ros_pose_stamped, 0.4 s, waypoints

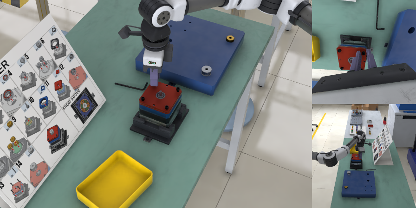R 749 218 118, 0 1 -100, 47 -88 -1, 17. Camera 203 979 1024, 39 -55 -73, -81 -59 1
pose: {position: {x: 0.7488, y: 0.2185, z: 0.1179}, orientation: {x: -0.970, y: -0.243, z: -0.001, w: 0.003}}
gripper: {position: 0.0172}

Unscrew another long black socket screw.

pose: {position: {x: 0.7495, y: 0.2185, z: 0.1193}, orientation: {x: -0.979, y: 0.206, z: 0.003, w: 0.004}}
